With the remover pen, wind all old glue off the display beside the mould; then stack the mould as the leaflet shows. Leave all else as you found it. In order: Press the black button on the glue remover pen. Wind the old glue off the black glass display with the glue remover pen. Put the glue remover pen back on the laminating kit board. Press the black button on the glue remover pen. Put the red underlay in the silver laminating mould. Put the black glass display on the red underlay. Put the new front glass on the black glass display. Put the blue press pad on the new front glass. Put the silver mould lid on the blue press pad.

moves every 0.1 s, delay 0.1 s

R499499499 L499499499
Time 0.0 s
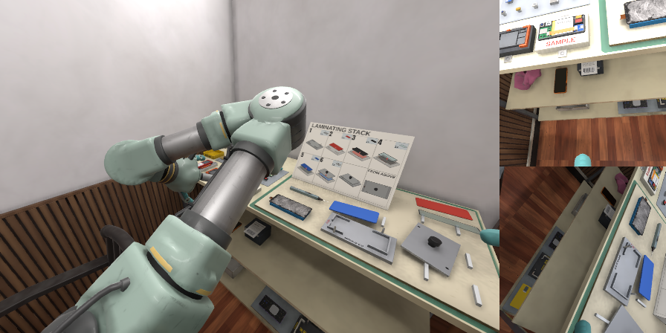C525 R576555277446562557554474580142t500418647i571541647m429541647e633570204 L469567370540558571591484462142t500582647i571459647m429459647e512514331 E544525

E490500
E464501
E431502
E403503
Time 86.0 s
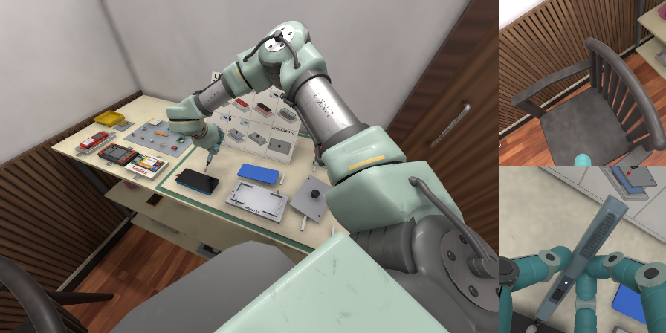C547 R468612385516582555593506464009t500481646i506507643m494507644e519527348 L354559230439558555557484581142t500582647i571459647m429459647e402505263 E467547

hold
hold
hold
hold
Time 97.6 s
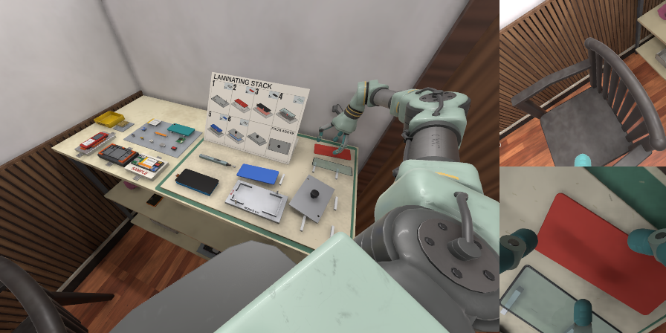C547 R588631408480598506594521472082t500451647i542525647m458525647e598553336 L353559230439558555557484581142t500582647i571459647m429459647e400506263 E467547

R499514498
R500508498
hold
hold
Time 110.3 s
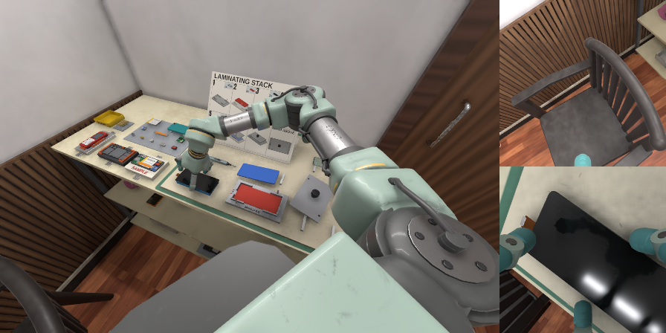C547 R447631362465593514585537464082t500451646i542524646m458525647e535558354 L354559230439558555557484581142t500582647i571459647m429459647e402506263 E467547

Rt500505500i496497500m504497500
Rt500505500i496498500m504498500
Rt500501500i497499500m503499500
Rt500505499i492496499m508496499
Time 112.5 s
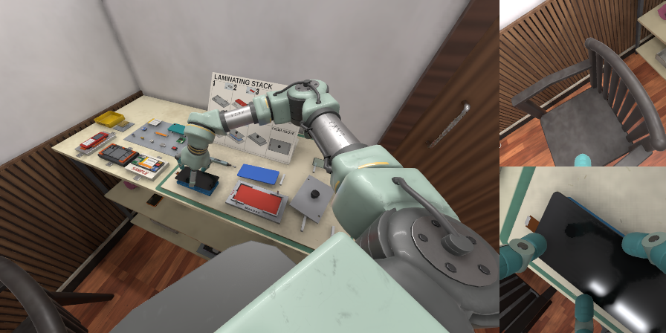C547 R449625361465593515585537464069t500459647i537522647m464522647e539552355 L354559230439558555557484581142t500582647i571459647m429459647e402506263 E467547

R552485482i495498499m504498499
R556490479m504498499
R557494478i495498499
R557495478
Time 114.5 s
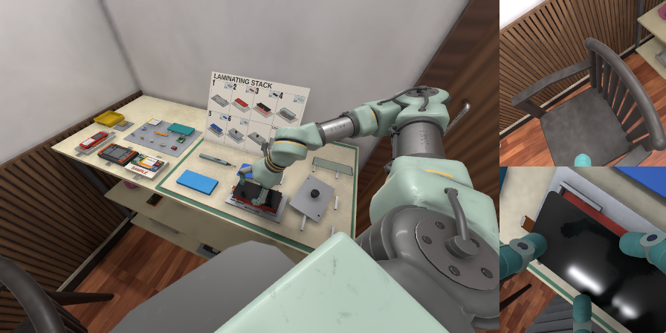C547 R504624342465593515585538463068t500459647i537521647m463521647e592552341 L353558230439558555557484581142t500582647i571459647m429459647e401506263 E467547

R501516499
R501514499
R500511499i491499499m508499499
hold
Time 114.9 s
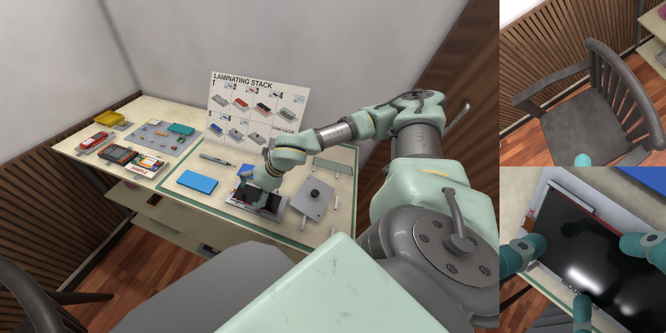C547 R504629342465593514585538463068t500459647i537521647m463521647e592554341 L353558230439558555557484581142t500582647i571459647m429459647e401506263 E467547

Rm508499498
R500500498
Rm509499498
hold
hold
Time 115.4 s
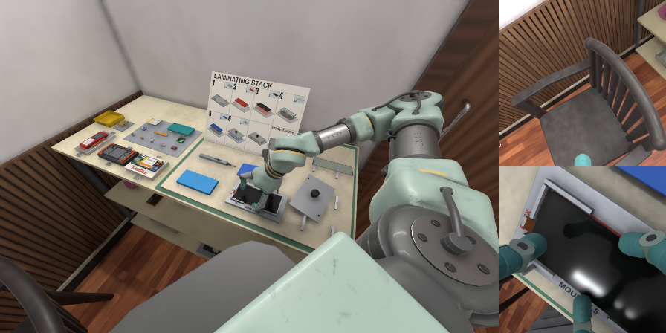C547 R504630342465593514585538463068t500459647i537520647m463521646e591555341 L353558230439558555557484581142t500582647i571459647m429459647e401506263 E467547

hold
Rt500495500i496502499m504502499
Ri496503499m503503499
Ri497504499
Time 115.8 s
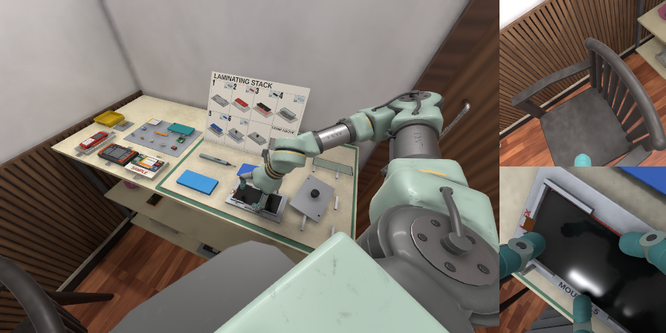C547 R504630342465592514585538463071t500455647i537521647m463521646e591555341 L354558230439558555557484581142t500582647i571459647m429459647e401506263 E467547

Rt500498500i498504499m502504500
Rm501503500
Ri499503500
R501497499t500496500i503505500m496504500
R501493499i504506500m495504500
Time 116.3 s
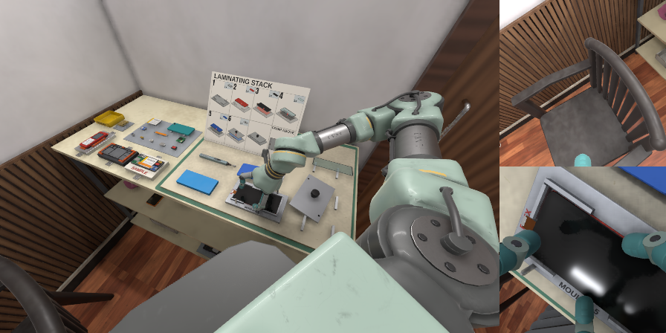C547 R504630342465592514585538463074t500453647i538523646m463524646e592555341 L354558230439558555557484581142t500582647i571459647m429459647e401506263 E467547

R500487499i505506500m494503500
R500480499i505501500m496500500
R499475499i503498501
R500473499
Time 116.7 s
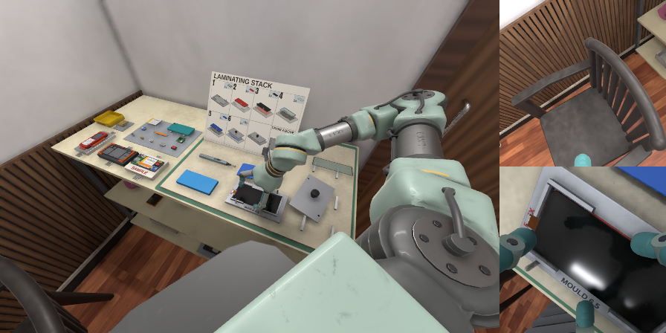C547 R504626342465593514585538463085t500450647i543528646m457527646e592553341 L353558230439558555557484581142t500582647i571459647m429459647e401506263 E467547

R500478499i501498500m499499500
R500486499i500499500
R500493499
hold
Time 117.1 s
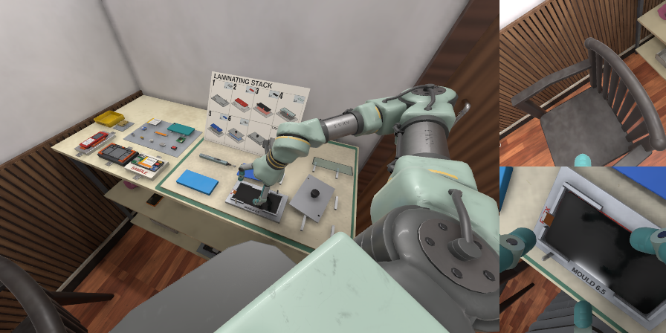C547 R504620342465592514585538463085t500450647i544525647m456525646e593551340 L353558230439558555557484581142t500582647i571459647m429459647e401506263 E467547

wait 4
R499499499
hold
hold
hold
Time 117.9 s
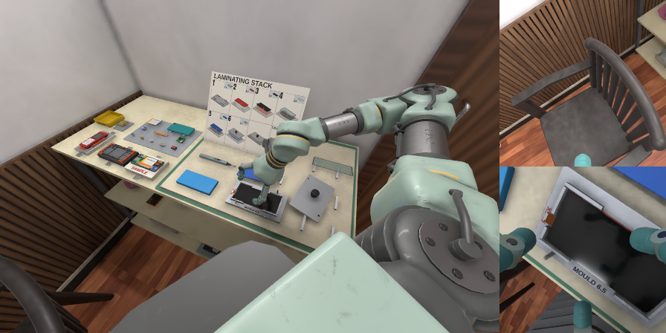C547 R504620342465593514585538463085t500450647i544525647m456525646e593551340 L353558230439558555557484581142t500582647i571459647m429459647e401506263 E467547

hold
R510491503500501498500t500501500i499499500m501499501
R520484509501501496500
R536474518502501492500
R547469523503502488500
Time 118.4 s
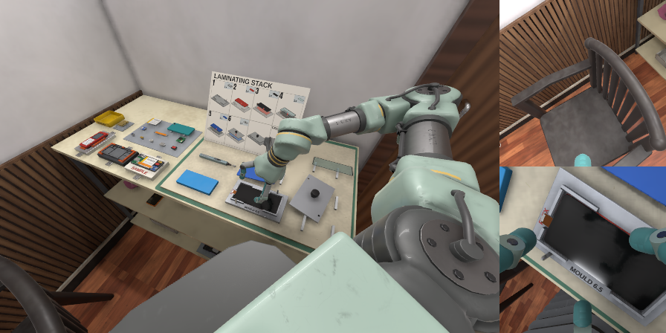C547 R508617344467593514585536462084t500450647i543525647m457525647e597549337 L353559230439558555557484581142t500582647i571459647m429459647e401506263 E467547

R557468528506503483500
R561471529510504481500
R564478531515504481500
R565484532518504482500
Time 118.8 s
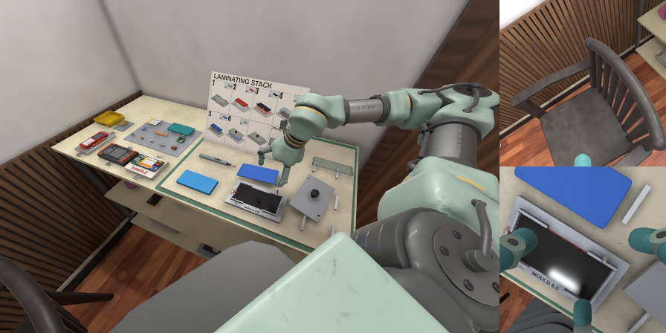C547 R526608354484596523589523462083t500450647i543525647m457524647e606547330 L353558230439558555557484581142t500582647i571459647m429459647e401506263 E467547

R567492532518504487500
R568499533516503492500
R570507533508501500500
R569514534498499507500e533524449
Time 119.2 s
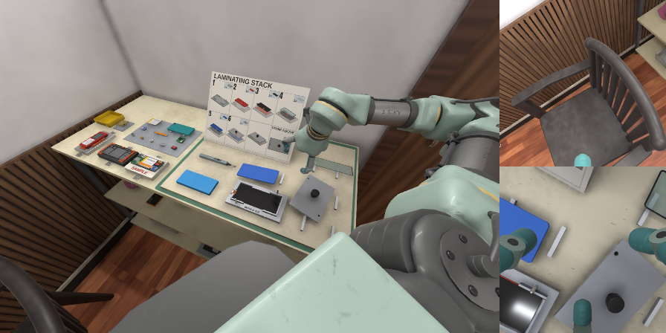C547 R548606366498591541591519462083t500450647i543525647m457524647e618552316 L353558230439558555557484581142t500582647i571459647m429459647e401506263 E467547

R565519532486497514500e523522460
R558522530478496519500
R550523527475495522500
R544524525476495522500
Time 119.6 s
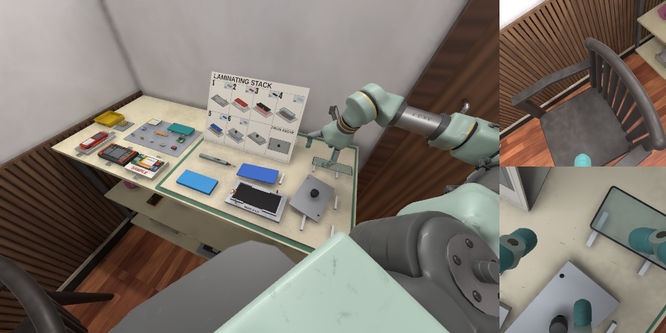C547 R569613376483595525588526461083t500450647i543525647m457524647e623558307 L353559230439558555557484581142t500582647i571459647m429459647e400506264 E467547

R539522521480496520500
R533520518484497517500
R524513512489498512500
R514506507
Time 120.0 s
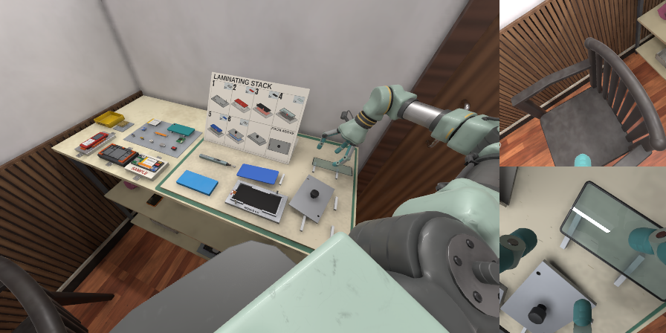C547 R581621382461592501583536458083t500450647i543525647m457524647e619555315 L353559230439558555557484581142t500582647i571459647m429459647e400506263 E467547

hold
hold
hold
hold
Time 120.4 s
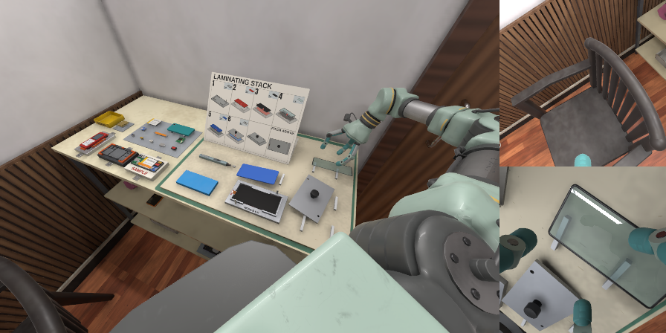C547 R583622384457590497582537457083t500450647i543525647m457524647e617554317 L353559230439558555557484581142t500582647i571459647m429459647e400506263 E467547

R500508499
R500517499500501499500
R499524499499501499500
R499523499
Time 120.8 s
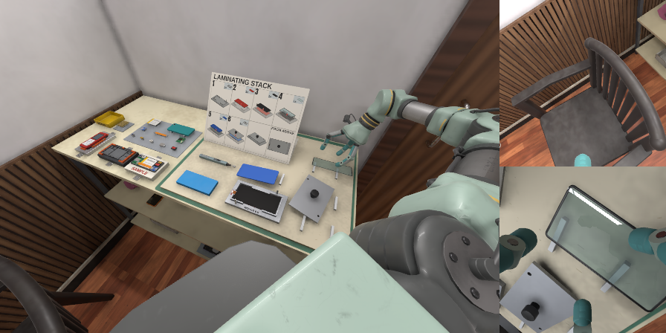C547 R583626384458591498582537457083t500450647i543525647m457524647e616554318 L353559230439558555557484581142t500582647i571459647m429459647e400506263 E467547

R499519498
R500514498
R500508498
hold
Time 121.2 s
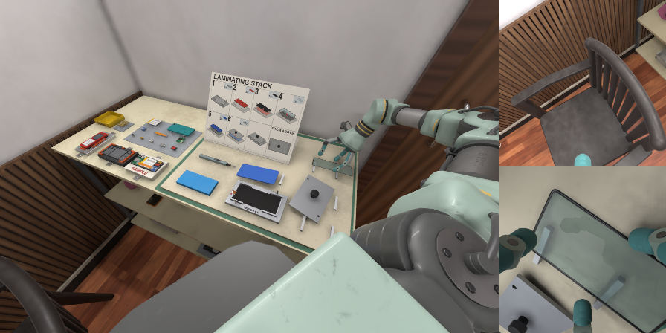C547 R583633384458591497582536456083t500450647i543524646m457524647e615554320 L353559230439558555557484581142t500582647i571459647m429459647e400506263 E467547

hold
R499501498
Ri501501501
Rt500505500i495498501m504498500
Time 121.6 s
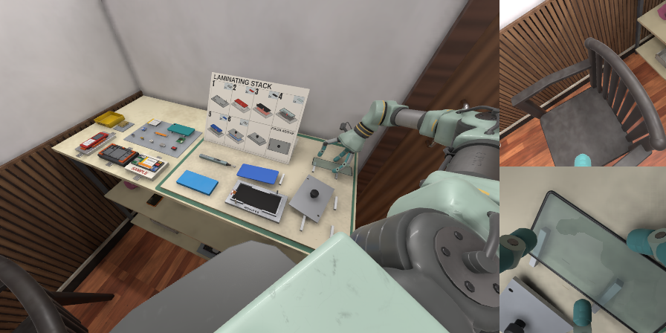C547 R583633384459591498582536456082t500450647i542524646m457524647e615554320 L353559230439558555557484581142t500582647i571459647m429459647e400507264 E467547

hold
Rt500505500m504498500
Rt500501500i499500501m501500500
Rt500504500i494497500m505497499
